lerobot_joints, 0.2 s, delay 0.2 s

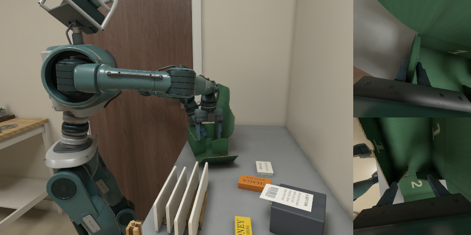R joints 85 16 -99 76 87 -79 -26, 513 -51 88, 0 0 -100, 100 -7 1, 79. L joints 60 35 -77 92 48 -70 54, 549 149 34, 40 -5 -92, -7 -100 2, 22. Torso joints 448. Base. Camera 219 -963 434, 16 95 -26, 98 -18 -4
{"right_j1.pos": 84.8, "right_j2.pos": 15.9, "right_j3.pos": -98.8, "right_j4.pos": 75.9, "right_j5.pos": 87.3, "right_j6.pos": -79.1, "right_j7.pos": -25.6, "right_grip.pos": 72, "left_j1.pos": 60.0, "left_j2.pos": 35.2, "left_j3.pos": -77.2, "left_j4.pos": 91.6, "left_j5.pos": 47.5, "left_j6.pos": -70.4, "left_j7.pos": 54.5, "left_grip.pos": 20, "t1.pos": 448.3, "forward.pos": 0.0, "left.pos": 0.0, "turn_left.pos": 0.0}

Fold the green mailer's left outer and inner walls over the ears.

{"right_j1.pos": 83.8, "right_j2.pos": 15.7, "right_j3.pos": -99.4, "right_j4.pos": 75.3, "right_j5.pos": 86.8, "right_j6.pos": -78.2, "right_j7.pos": -25.7, "right_grip.pos": 72, "left_j1.pos": 60.6, "left_j2.pos": 35.1, "left_j3.pos": -79.1, "left_j4.pos": 90.0, "left_j5.pos": 48.0, "left_j6.pos": -69.3, "left_j7.pos": 54.3, "left_grip.pos": 8, "t1.pos": 447.4, "forward.pos": 0.0, "left.pos": 0.1, "turn_left.pos": 0.0}
